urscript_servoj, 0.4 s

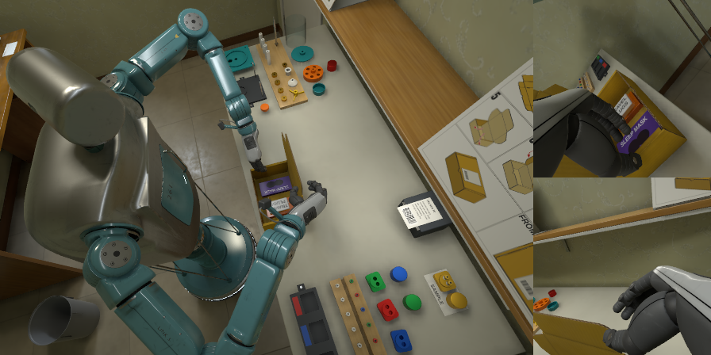R joints 54 57 -48 120 68 -43 72, 495 -117 296, -1 81 -59, 100 2 0, 25, tips 15 27 124, 21 67 125, 4 68 125. L joints 102 44 -126 120 75 -22 -14, 389 104 109, 18 0 -98, -1 100 0, 28, tips 15 -25 124, 21 -68 126, 4 -68 125. Torso joints 341. Base. Camera 419 -429 993, -2 47 -88, 97 -20 -13
servoj([0.9459, 0.9962, -0.8308, 2.0862, 1.1946, -0.7533, 1.2622]) # right
rq_move(187) # right
set_thumb([0.015, 0.027, 0.124]) # right
set_index([0.021, 0.067, 0.125]) # right
set_middle([0.004, 0.068, 0.125]) # right
servoj([1.7745, 0.7732, -2.2001, 2.0866, 1.3070, -0.3882, -0.2396]) # left
rq_move(181) # left
set_thumb([0.015, -0.025, 0.124]) # left
set_index([0.021, -0.068, 0.126]) # left
set_middle([0.004, -0.068, 0.125]) # left
set_torso([0.341])
set_base([0.000, 0.000, 0.0000])

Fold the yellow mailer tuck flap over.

servoj([0.9169, 0.9054, -0.8622, 2.0909, 1.0331, -0.7792, 1.3603]) # right
rq_move(182) # right
set_thumb([0.015, 0.026, 0.124]) # right
set_index([0.021, 0.068, 0.125]) # right
set_middle([0.004, 0.068, 0.126]) # right
servoj([1.6928, 0.7531, -2.1957, 2.0354, 1.2291, -0.3614, -0.2167]) # left
rq_move(180) # left
set_thumb([0.015, -0.026, 0.125]) # left
set_index([0.022, -0.068, 0.126]) # left
